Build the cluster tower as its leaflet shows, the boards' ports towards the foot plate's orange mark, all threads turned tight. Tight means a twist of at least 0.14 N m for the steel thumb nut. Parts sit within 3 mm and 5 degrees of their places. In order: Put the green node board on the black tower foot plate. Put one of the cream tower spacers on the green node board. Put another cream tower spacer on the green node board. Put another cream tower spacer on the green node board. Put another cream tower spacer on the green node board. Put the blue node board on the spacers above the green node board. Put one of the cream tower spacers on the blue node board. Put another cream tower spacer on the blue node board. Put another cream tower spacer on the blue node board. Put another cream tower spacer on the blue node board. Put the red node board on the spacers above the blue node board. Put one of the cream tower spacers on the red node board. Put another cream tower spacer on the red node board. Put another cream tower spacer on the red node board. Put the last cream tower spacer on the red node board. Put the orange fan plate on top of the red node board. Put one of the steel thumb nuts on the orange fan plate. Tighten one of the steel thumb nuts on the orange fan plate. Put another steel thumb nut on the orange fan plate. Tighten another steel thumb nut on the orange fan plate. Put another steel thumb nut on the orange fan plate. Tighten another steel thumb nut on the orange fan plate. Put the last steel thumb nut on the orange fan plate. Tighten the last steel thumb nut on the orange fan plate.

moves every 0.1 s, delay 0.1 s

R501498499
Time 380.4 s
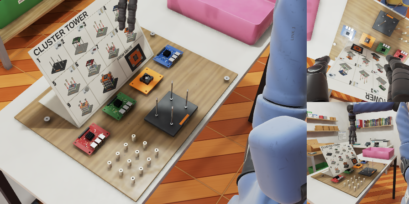C552 R489697505500600500473500404152t500408677i515590678m485590678e594618467

hold
R501499498
Re501500506
Re501498508
Re501497509
Re502497510
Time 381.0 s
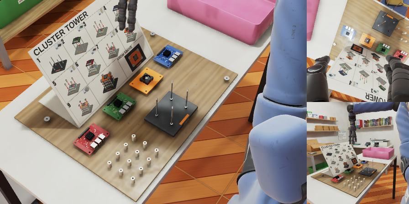C552 R489697505500600500473500404152t500408677i515590678m485590678e594616469

R500499499e502496511
Re502495512
Re503495513
Re503494514
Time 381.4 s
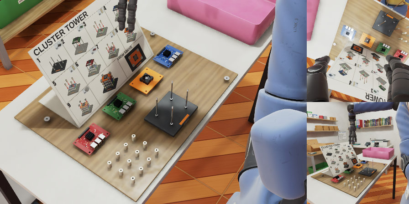C552 R489697505501600500473500404152t500408677i515590678m485590678e595614473

Re503493515
Re503493515
Re503492515
Re503492516
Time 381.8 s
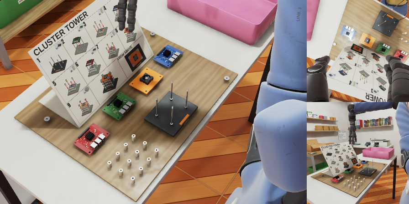C552 R489697505500600500473500404152t500408677i515590678m485590678e597610478

Re503491516
Re502491515
Re502492515
Re502492514
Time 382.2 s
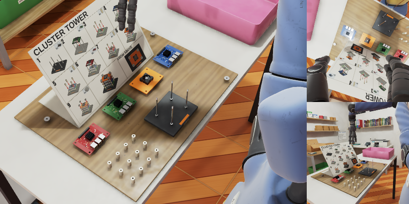C552 R489697505501600500473500404152t500408677i515590678m485590678e598605483

Re501492514
Re501492513
Re501492513
Re500492513
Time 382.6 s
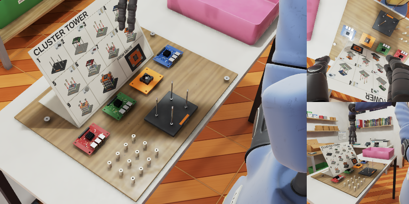C552 R489697505500600500473500404152t500408677i515590678m485590678e598600488

Re500492513
Re500492512
Re500492512
Re500492512
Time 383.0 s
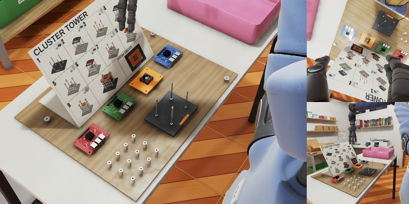C552 R489697505501600500474500404152t500408677i515590678m485590678e598596492

Re500492512
Re499492512
Re499492511
R501498499e499494509
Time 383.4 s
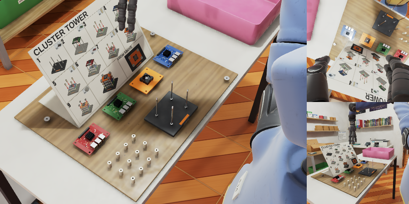C552 R489697505500600500474500404152t500408677i515590678m485590678e597591496

Re500496508
R501497498e500498506
Re500498505
hold
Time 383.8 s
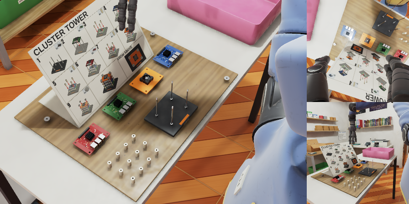C552 R489697505500600500474500404152t500408677i515590678m485590678e597589498

Re499500504
hold
hold
hold
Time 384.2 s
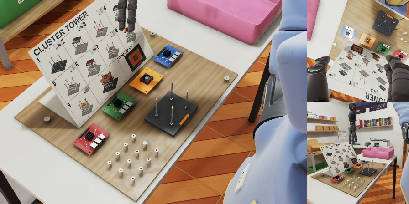C552 R489697505500600500474500404152t500408677i515590678m485590678e597588498

hold
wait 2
R502497499
R503497498500501501500
R505496497
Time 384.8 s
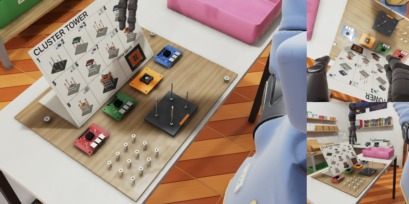C552 R489696505500600500473500404152t500408677i515590678m485590678e598589498

R506496497500502501500
R506495497500502501500e509502501
R507494497499502502500e511503501
R508493496499503502500e514504502
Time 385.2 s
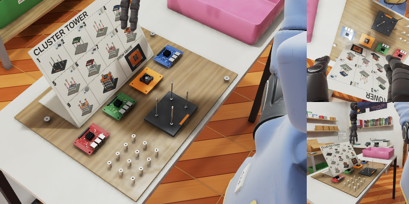C552 R492695504498600499471499404152t500408677i515590678m485590678e603589498

R509494496499503502500e515506503
R510494495499503502500e516507502
R511494494499503502500e518508502
R511493494499503502500e519508502
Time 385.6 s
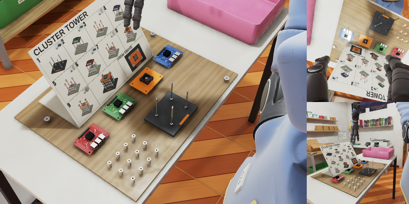C552 R496693503494600498466496406152t500408677i515590678m485590678e610591499

R511493494499503503500e520509502
R512494493499504503500
R512494492499504503500
R512494491498504503500
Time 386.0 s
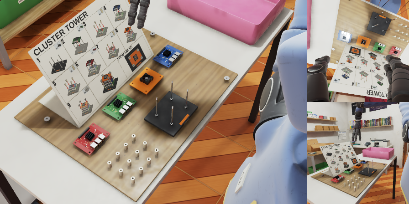C552 R500691500489599497461493408152t500408677i515590678m485590678e619595499

R512494491498504503500e522512502
R512495491498504503500e522512501
R512495489498503503500e521514502
R511496489498503503500e521517504
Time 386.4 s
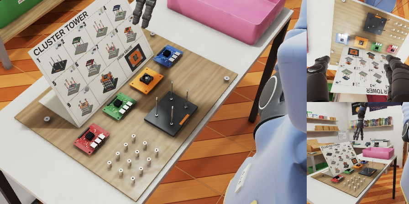C552 R505689497484599495457488411152t500408677i515590678m485590678e629600499

R511496489498504503500e521517503
R510497489498504503500e520518504
R510497488497503503500e520518503
R509497488497503503500e519518503
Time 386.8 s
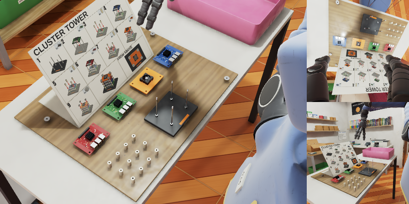C552 R510689492478597492452482414152t500408677i515590678m485590678e637607500

R509497488498503503500e518520504
R508497487498502503500e517520504
R507498487498502503500
R507499488498502503500
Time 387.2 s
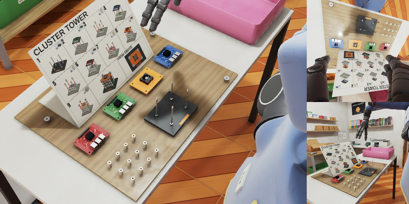C552 R512688487474596491450478416152t500408677i515590678m485590678e644614501

R506498488498502503500
R506498488498502502500e512519504
R505498489498502502500e510518504
R504499490498501502500e510518504
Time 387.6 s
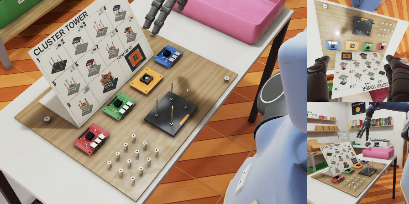C552 R514688483469595489448474419152t500408677i515590678m485590678e649621502

R504499490498501502500e509516503
R504499490498501502500e508515502
R503498491e507513503
R503499492499501501500
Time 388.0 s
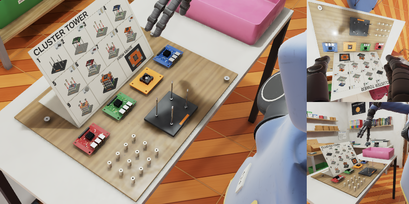C552 R516688479467593487448470420152t500408677i515590678m485590678e652626503

R502499493499501501500
R502499493499500501500
R501498494499500501500
R501498496
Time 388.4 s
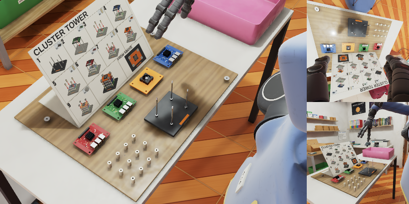C552 R516688477465593486448468421152t500408677i515590678m485590678e653629503

R501499497e504506501
Re502507502
hold
hold
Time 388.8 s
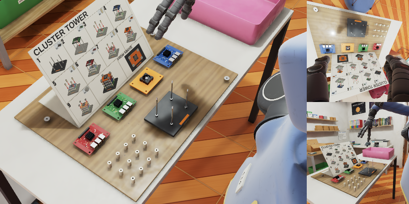C552 R516688477465592486448468421152t500408677i515590678m485590678e653630504

hold
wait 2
R500497498
R500497497
hold
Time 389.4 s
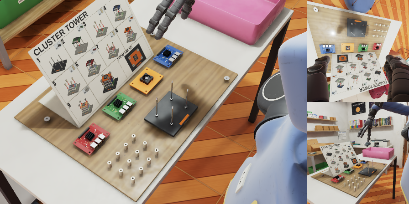C552 R516688476465593486448468421152t500408677i515590678m485590678e653630504

hold
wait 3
R500499498500500501500
R500501498499501501500
R500502498
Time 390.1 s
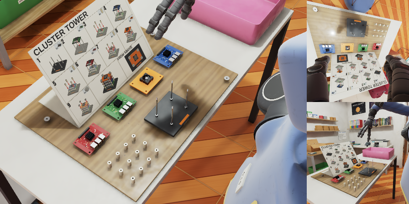C552 R516688476464592485448467421152t500408677i515590678m485590678e654631504

R499503497498500500500e502511504
R498504496497500501500e501515505
R498505496497500501500e501517506
R498505496497500501500e500517506
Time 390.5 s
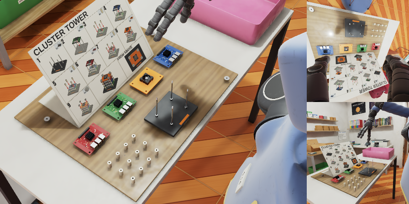C552 R515691475463591481448463423152t500408677i515590678m485590678e653636507

R497506495496501500500e499516506
R496507494496501500500e499518507
R496508494496500501500e498520506
R495508493495500501500e497522507
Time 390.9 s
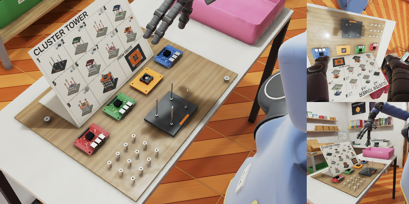C552 R514694474462590477448459426152t500408677i515590678m485590678e651644510

R494508491495500500500e495521509
R493508490495499500500e494521509
R492508489495499500500e493519508
R492508489495499500500e492520508
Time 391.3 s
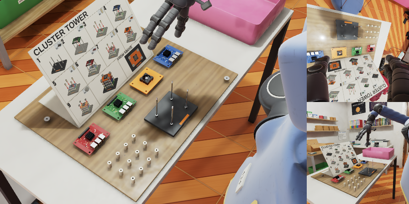C552 R511698470462587469448453429152t500408677i515590678m485590678e647654515

R491508488495499500500e490520508
R490508486495498500500e490518508
R490507485496498500500e489517508
R490507485496498500500e487517507
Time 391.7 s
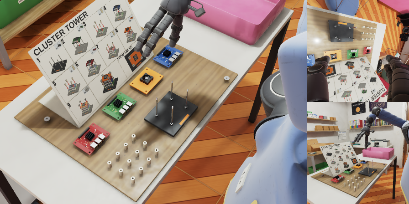C552 R506702465463585462450448431152t500408677i515590678m485590678e640663519

R490506484496498499500e486515508
R490505484496498499500e486513507
R489505484497497499500e483512508
R489504483497497499500e483511508
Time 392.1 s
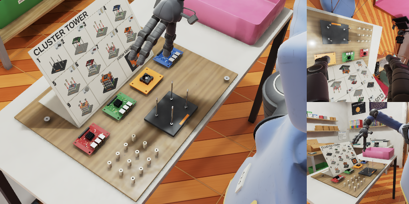C552 R502705458465583456452444432152t500408677i515590678m485590678e631669524

R490504483497498499500e485508505
R491503483498498499500e485507505
R491502484498497499500e483506505
R491502484498497499500
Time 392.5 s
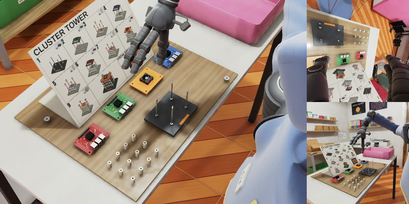C552 R497707451469582452453443433152t500408677i515590678m485590678e621673527

R492501485499497499500
R493501486499497498500
R493500486
R494500487500498499500
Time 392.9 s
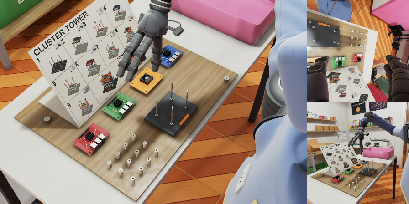C552 R494708446472582450454443432152t500408677i515590678m485590678e613674529

R496500488500498499500
R496500490500498499500e492499500
R496500491500498499500e493497500
R497499491e495497501
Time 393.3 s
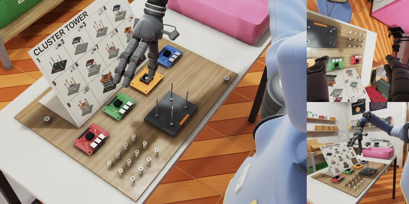C552 R492709442475582449456443431152t500408677i515590678m485590678e606673530

R498499492500499499500e496499500
R499499494e498499500
R498499496e500500500
R499499496501499500500e500498500
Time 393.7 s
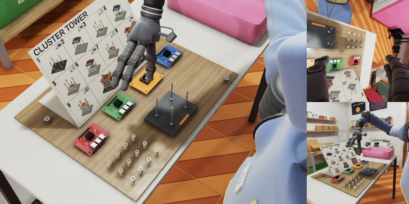C552 R490709440477582449456444430152t500408677i515590678m485590678e603673530

Re501499500
R501498498500500500500
hold
hold
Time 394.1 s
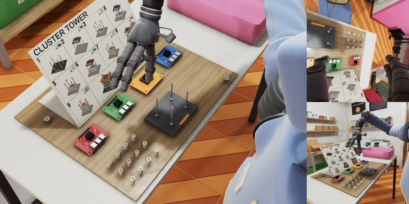C552 R490709439477583449456444430152t500408677i515590678m485590678e603672530

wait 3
R500499498
R500499497
R499499496501499499500
R499498495
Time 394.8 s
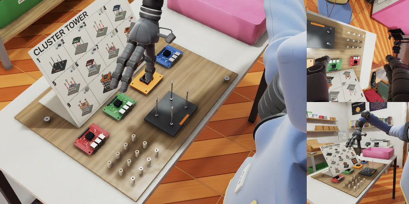C552 R490709439478583449456445429152t500408677i515590678m485590678e601672531

R498499494
R498499494500499499500
R498499493501499499500e494496500
R498499493501499499500e496494500
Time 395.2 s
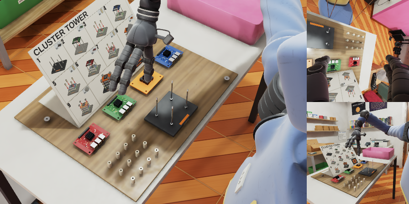C552 R489709437480584449456446428152t500408677i515590678m485590678e597671531

R498499492501499499500e494496500
R498499492502499499500e491496500
R497499492502498498500e489493501
R497499491502498498500e489492501
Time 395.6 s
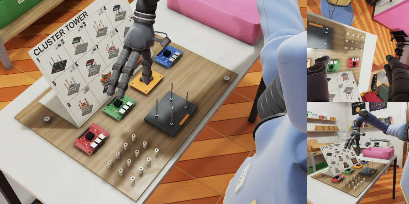C552 R488709434482585451456448426152t500408677i515590678m485590678e592668531

R497499491502499498500e490491500
R498498491503499498500e489490500
R498498492503499499500e489490498
R497498492503499498500e489487499
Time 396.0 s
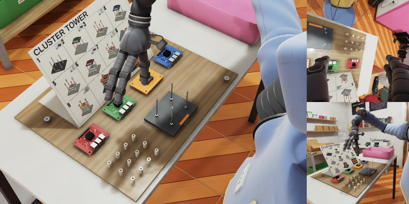C552 R486709431485587454456452424152t500408677i515590678m485590678e585663531

R498498492503499498500e488486497
R498498493504499498500e489485498
R499498494505499498500e488484497
R499498495505499498500e489482496
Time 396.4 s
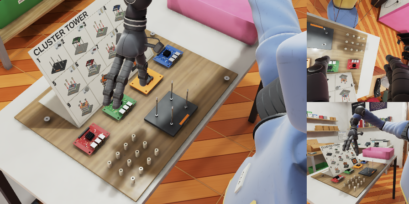C552 R485709429489590458456458421152t500408677i515590678m485590678e579655530

R499498495505500498500e491481496
R499497497505500498500e492481496
R500497498505500498500e493480495
R500497499506501498500e493478494
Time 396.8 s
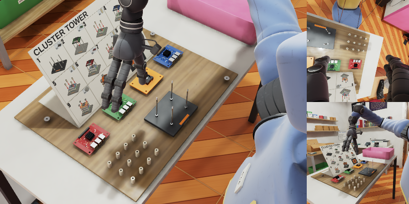C552 R485709428492593465455465418152t500408677i515590678m485590678e574646528

R500496500506501498500e493478493
R500496501506501498500e495478493
R501496502506502498500e496477492
R502495503507502498500e497476492
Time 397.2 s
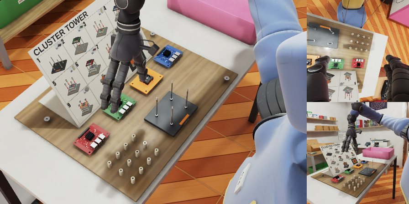C552 R485708430494596473452474416152t500408677i515590678m485590678e571635524

R502495503507502498500e499477493
R502495504506502499500e501479492
R502494505506502499500e502479492
R502494506506502499500e502480492
